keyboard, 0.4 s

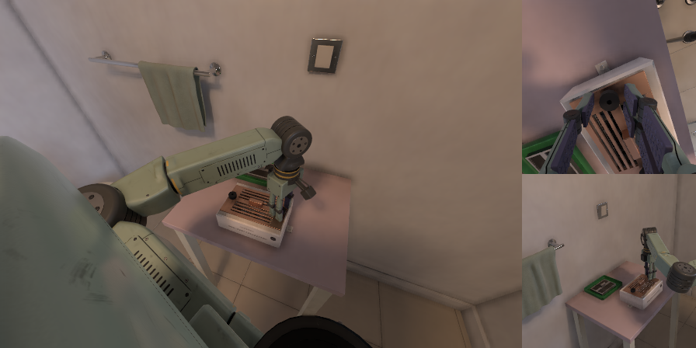R 62 458 343, 0 100 0, -72 0 -69, 40. Base. Camera 556, 0 68 73, 100 0 0

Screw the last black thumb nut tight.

> a4 r64 s19 z20
